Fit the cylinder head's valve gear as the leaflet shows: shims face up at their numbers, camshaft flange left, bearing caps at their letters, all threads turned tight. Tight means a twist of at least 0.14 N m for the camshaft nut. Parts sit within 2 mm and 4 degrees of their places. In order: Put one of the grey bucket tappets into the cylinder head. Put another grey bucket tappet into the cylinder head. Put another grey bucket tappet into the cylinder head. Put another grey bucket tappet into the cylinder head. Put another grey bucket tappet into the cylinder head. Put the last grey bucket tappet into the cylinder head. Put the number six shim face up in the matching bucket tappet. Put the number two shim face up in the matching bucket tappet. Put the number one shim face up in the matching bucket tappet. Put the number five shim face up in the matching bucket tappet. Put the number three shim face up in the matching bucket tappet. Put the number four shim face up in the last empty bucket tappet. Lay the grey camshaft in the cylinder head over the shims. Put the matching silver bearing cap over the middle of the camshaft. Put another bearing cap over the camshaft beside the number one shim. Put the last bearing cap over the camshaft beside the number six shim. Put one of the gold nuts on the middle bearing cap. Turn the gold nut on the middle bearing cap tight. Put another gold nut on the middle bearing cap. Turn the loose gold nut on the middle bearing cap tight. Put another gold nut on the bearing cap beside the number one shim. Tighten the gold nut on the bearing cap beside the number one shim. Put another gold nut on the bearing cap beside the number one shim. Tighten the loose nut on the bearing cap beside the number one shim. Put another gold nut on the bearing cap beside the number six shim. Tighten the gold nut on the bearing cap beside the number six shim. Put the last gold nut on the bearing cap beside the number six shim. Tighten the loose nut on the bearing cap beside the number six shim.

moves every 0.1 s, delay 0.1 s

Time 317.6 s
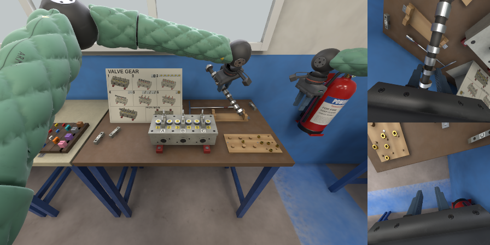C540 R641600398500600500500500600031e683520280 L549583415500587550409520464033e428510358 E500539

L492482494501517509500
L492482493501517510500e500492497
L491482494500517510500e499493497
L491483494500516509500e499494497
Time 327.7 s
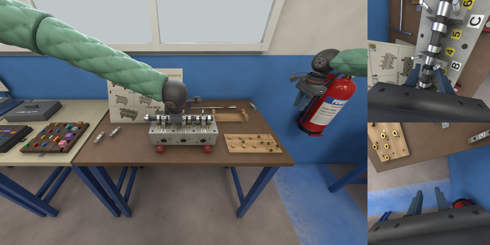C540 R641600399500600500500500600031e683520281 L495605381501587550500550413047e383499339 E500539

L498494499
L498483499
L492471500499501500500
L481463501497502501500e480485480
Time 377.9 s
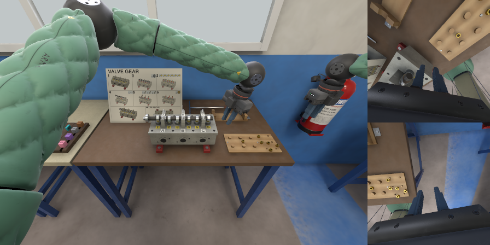C540 R641600379500600500599500515028e683506265 L550605375478598500551511415021e442511359 E500539

L531519493503483491500
L531520492502483491500
L531520492502483491500
L529520493501484491500e521517503
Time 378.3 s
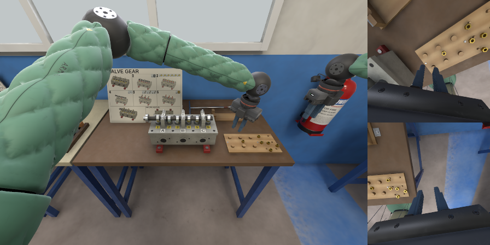C540 R641600379500600500599500515028e683506265 L564614373490600499571506430021e449518361 E500539

L520518495501488493500e517516503
L512517496501493496500
L503511498
L500504499
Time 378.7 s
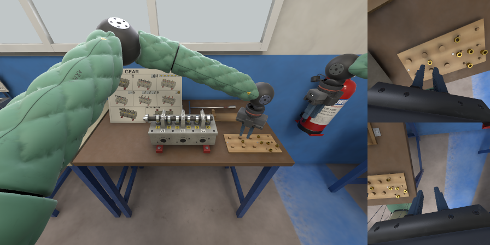C540 R641600379500600500599500515028e683506265 L573623371499600500582501443021e455523362 E500539

hold
hold
hold
L499506499500501500500
L499514500500502500500
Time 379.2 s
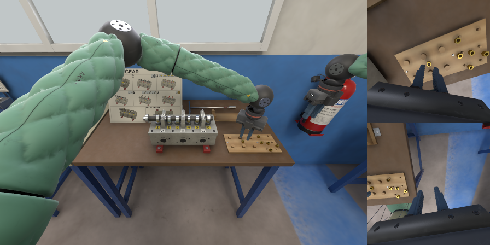C540 R641600379500600500599500515028e683506265 L573625371500600500583500444021e455523362 E500539

L499518500
L499515499
L499509498
L499503499
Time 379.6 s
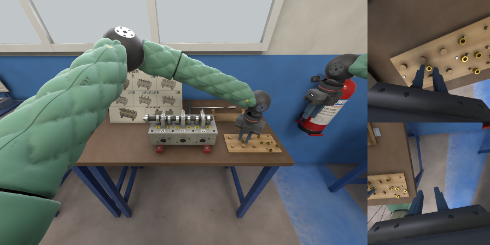C540 R641600379500600500599500515028e683506265 L573631371500600500582500442021e456527363 E500539

L499499499
L499499499500500500479
hold
hold
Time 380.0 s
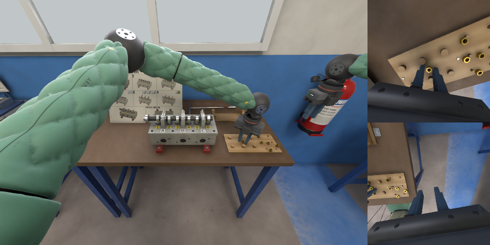C540 R641600379500600500599500515028e683506265 L573633371500600500582500442013e456528363 E500539

hold
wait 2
L497488499
L494477500500498499500
L481468503500492499500
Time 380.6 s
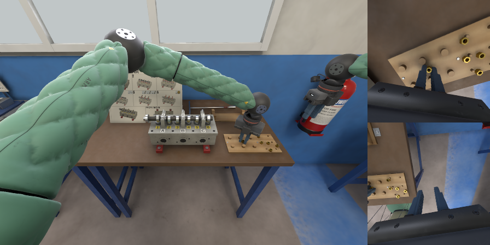C540 R641600379500600500599500515028e683506265 L573631371500600500582500442012e456527363 E500539

L468466506500486500500
L460463508500483500500
L458462509500482500500
L457462509499481500500e465477492
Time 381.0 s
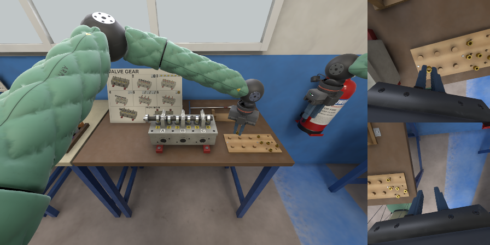C540 R640600379500600500599500515028e683506265 L562618373500600500590500457012e443518361 E500539

L458464508499481501500
L457464508500481501500
L457466508500482501500
L456471509500481500500
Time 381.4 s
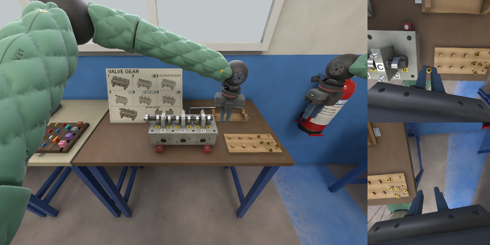C540 R641600379500600500599500515028e683507265 L545603377500600500598500483012e426506356 E500539

L455478509500481500500
L455485509500481500500
L456489509499481500500e470493489
L455491509499480500500
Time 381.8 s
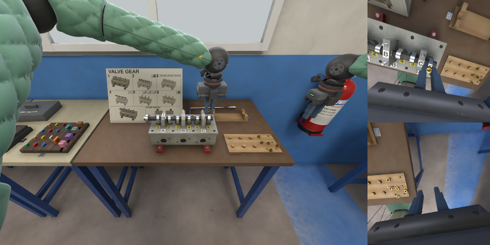C540 R641600379500600500599500515028e683507265 L527594381501600500600499510012e409500350 E500539

L456491508500481501500
L458492508500482501500
L461493507500483500500
L472501505500488500500
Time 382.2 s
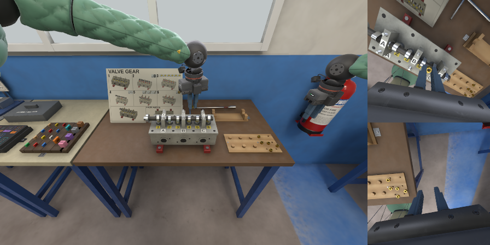C540 R641600379500600500599500515028e684507265 L509591385500600500593500537012e395496344 E500539

L484507503500493500500
L494507501
L498503500
hold
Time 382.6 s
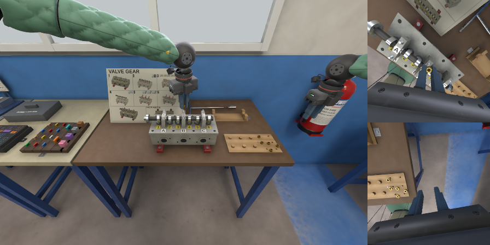C540 R642600379500600500599500515028e684507265 L502593387500600500588500548012e390497342 E500539

L499499498
hold
hold
hold
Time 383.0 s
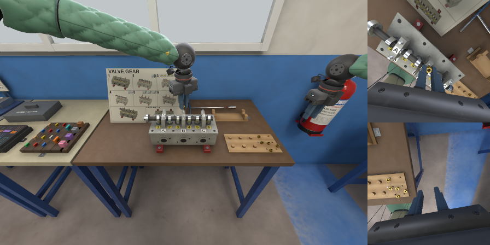C540 R641600379500600500599500515028e684507265 L501593387500600500588500548012e389497341 E500539

hold
L499503499
L499508499
L499510499
L499508499
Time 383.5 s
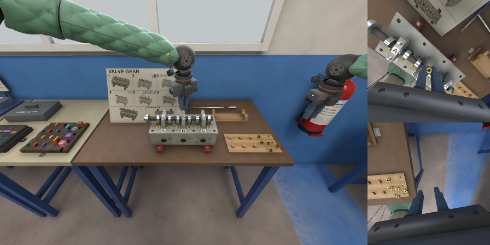C540 R641600379500600500599500515028e684507265 L501595387500600500588500548012e389498342 E500539

L499504499
L499501499500504500500
L499500499500523500500e503509506
L498500499501544500500
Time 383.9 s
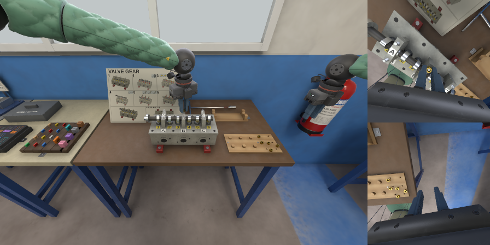C540 R641600379500600500599500515028e684507265 L501597387500600500589500546012e390499343 E500539

L498500499501555500500
L498500499500558500500
L498500499500557500500e497523509
L498500499500559500500
